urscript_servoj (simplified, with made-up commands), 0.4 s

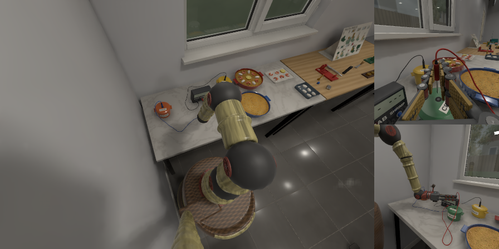R joints 17 3 79 78 -138 75 -13, 579 -355 175, 54 -84 0, -84 -54 1, 10. Torso joints 273. Camera 39 163 888, 46 -20 -86, -39 -92 0
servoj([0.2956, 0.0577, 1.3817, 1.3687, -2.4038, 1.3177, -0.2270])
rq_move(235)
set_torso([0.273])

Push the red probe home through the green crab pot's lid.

servoj([0.2977, 0.1014, 1.3933, 1.3381, -2.4101, 1.3356, -0.2096])
rq_move(254)
